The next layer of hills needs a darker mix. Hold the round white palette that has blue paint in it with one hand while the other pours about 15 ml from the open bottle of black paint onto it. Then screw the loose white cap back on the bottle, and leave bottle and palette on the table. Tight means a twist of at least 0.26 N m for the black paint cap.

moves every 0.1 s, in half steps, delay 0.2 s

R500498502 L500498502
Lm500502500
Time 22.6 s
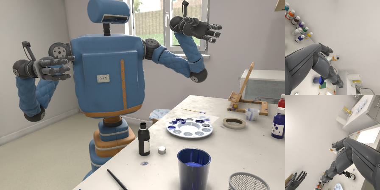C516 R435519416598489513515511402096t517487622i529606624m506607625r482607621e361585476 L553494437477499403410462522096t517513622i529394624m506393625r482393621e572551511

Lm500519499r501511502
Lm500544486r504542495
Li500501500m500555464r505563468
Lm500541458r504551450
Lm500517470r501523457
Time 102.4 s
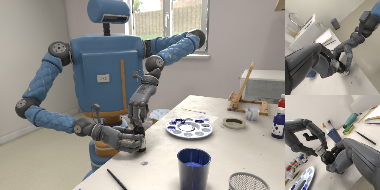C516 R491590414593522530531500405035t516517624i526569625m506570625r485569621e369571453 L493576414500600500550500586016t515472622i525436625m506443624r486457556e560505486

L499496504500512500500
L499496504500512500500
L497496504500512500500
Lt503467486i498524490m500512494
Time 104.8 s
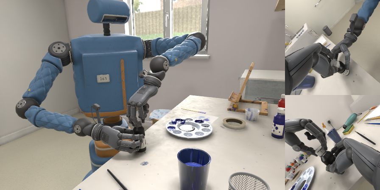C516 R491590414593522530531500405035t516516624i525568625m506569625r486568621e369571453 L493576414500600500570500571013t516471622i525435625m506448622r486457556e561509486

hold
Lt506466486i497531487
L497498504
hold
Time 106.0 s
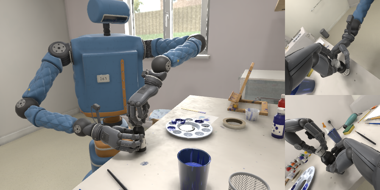C516 R491590414593522531532500405035t515516624i525568625m506569625r486568621e369571452 L493576414500600500575500567014t515472623i525432626m506450622r486457556e561511486

Lt501507500i501493499m500482502r500502504
Lt501512501i501490499m500471502r500501505
Lt501515501i501487500m500464501r500501505
Lt501516501i501487500m500475500r500501506
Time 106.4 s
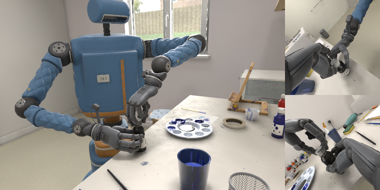C516 R491590414592522531532500405035t516517624i525568625m506569625r486568621e369570452 L492576415500600500575500566026t515476622i526427625m506440622r487458558e561511486

Lt501509500i501492500m500491500
Lt501504500i500498500m500501501r500501504
hold
Lm500502501
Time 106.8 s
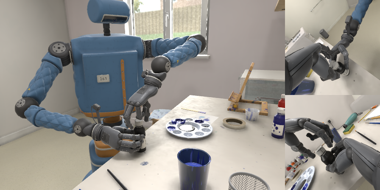C516 R491590414592522531532500405035t516517624i526569625m506570625r486568621e369570452 L492576415500600500575500566063t517492623i527413625m506411623r487459565e561511486

hold
hold
hold
L500496502
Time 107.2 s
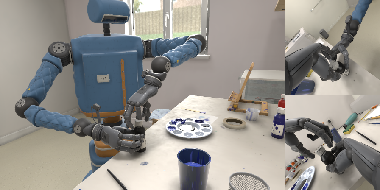C516 R491590414592523531532500405035t516517624i526569625m506570625r486568621e369570452 L492576415500600500575500566062t517493623i527414625m506414625r487460566e561511486

hold
hold
hold
L500498502
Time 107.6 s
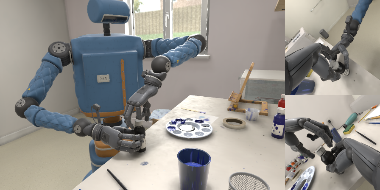C516 R491590414592523531532500405035t516517624i526569625m506570625r486568621e369570452 L492576415500600500575500566062t517493623i527414625m506414625r487460566e561511486

Ri499483495m500491497r500499500
L502500500
hold
hold
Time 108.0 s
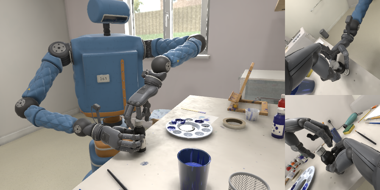C516 R491590414592523531532500405035t516517624i526569625m506570625r486568621e369570452 L492576415500600500575500566062t517493623i527414625m506414625r487460566e561511486

Rt503530492i499484495m500492497 L500492502
Rt501515498i499492498m500496499r500499500 L501472504t500506500i501494500m500494500
Rt500499500i500499500m500499500r500501500 L505446505t500511500i501489500m500489500
Ri500501500m500501500 L517430510495496503500t500516500i501485500m500484500e517464521
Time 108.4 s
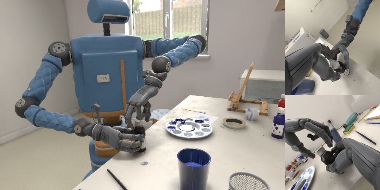C516 R491590414592523531532500405035t516517624i526569625m506570625r486568621e369570452 L493575414500600500575500566062t517493623i527414625m506414625r487460566e561510487

Rt500499500i500501500m500502500r500502500 L530426516489492505500t500515498i501488499m500485500
Rt500499500i500502500m500503500r500503500 L547432523483488508500i501492498
Rt500497500i500503500m500503500r500504500 L559446527478484509500
Rt500494499i501510499m500508499r499510500 L563454527476484511500
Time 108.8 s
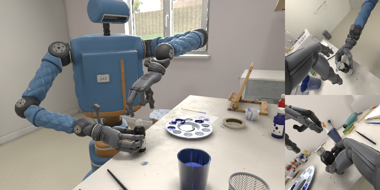C516 R491591414592523531532500405040t517515624i526571626m506572625r485569621e369570452 L498560416497600494572506569096t517510622i529398625m506396625r487460566e569502495

R498494502t500491499i501514499m500512499r499513500 L558458529478484511500t500501500
R484492498t500488499i502516499m500516499r499515500 L557460528478484511500
R469488491t500486500i501516500m500517500r498517500 L555462526478486509500e536506570
R453480487t500485499i502516500m500517500r499515500 L547466523483488508500e529506563
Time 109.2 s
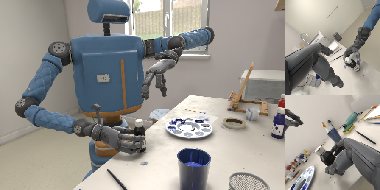C516 R490590414592523531532500405059t517507623i527583625m506582625r484582621e367569452 L511550422491597476561525575096t517513622i529398625m506393625r487460566e581502513

R442474483t500486498i501514499m500516500r498517500 L540472520485488508500e521508552
R438464485i501509499 L532476517487490506500e516510543
R437458489r499507500 L524482514489494505500
R442452494 L513490508
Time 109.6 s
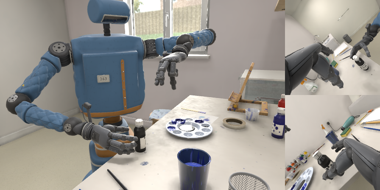C516 R479586410592523531532500405096t516490622i529604624m506604625r482603622e357561450 L522543426488591461552539576096t517513622i529398625m506393625r487460566e586504526

R450452497
R456454498 L498496500500498500500
R462460499
R470466500 L497498504
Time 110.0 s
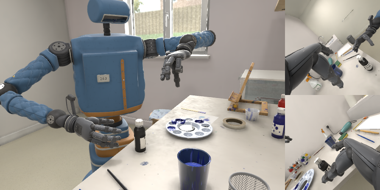C516 R466575408592523531532500405096t516487621i529604624m506607625r482607621e346549449 L524542426487590458549542576096t517513622i529398625m506393625r487460566e587505528

R476474501
R486484502 L500498502
hold
hold
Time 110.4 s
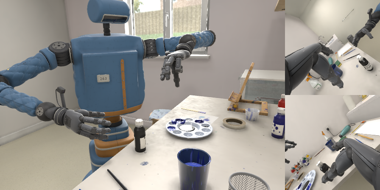C516 R461570407592523531532500405096t516487621i529604624m506607625r482607621e342542449 L524542427488590458549542576096t517513622i529398625m506393625r487460566e587505528

hold
hold
hold
R502498502 L497496504
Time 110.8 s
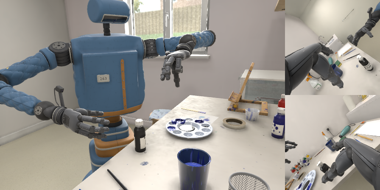C516 R461570408592523531532500405096t516487621i529604624m506607625r482607621e342542449 L524542426488590458549542576096t517513622i529398625m506393625r487460566e587505528

hold
hold
hold
hold
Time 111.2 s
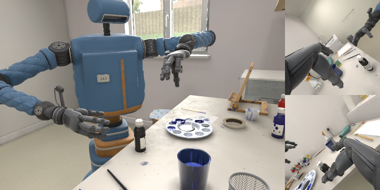C516 R461570408592523531532500405096t516487621i529604624m506607625r482607621e342542449 L524542427488590458549542576096t517513622i529398625m506393625r487460566e587505528

hold
hold
hold
hold
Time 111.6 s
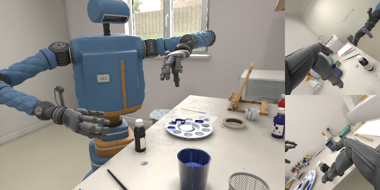C516 R461570408592523531532500405096t516487621i529604624m506607625r482607621e342542449 L524542427488590458549542576096t517513622i529398625m506393625r487460566e587505528

hold
hold
hold
hold
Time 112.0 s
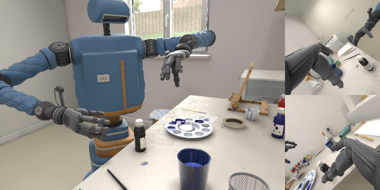C516 R461570408592523531532500405096t516487621i529604624m506607625r482607621e342542449 L524542427488590458549542576096t517513622i529398625m506393625r487460566e587505528

hold
hold
hold
hold
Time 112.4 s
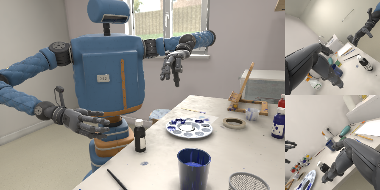C516 R461570408592523531532500405096t516487621i529604624m506607625r482607621e342542449 L524542427488590458549542576096t517513622i529398625m506393625r487460566e587505528

hold
hold
hold
hold
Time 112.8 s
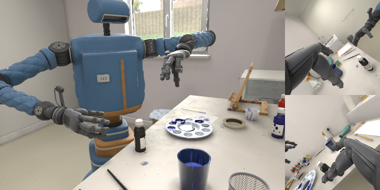C516 R461570408592523531532500405096t516487621i529604624m506607625r482607621e342542449 L524542427488590458549542576096t517513622i529398625m506393625r487460566e587505528

hold
hold
hold
hold
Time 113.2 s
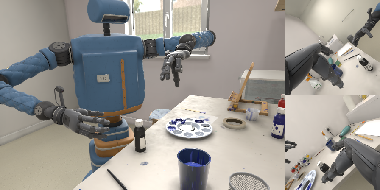C516 R461570408592523531532500405096t516487621i529604624m506607625r482607621e342542449 L524542427488590458549542576096t517513622i529398625m506393625r487460566e587505528

done
